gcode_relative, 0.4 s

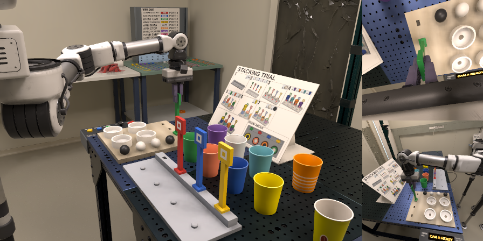R 761 312 167, 0 0 -100, -100 0 0, 10. Base. Camera 214 -676 492, 47 81 -35, 87 -49 1

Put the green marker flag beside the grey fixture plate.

G91 G1 X-0.4 Y-0.8 Z12.4 A0.0 B0.0 C0.0 S0.1
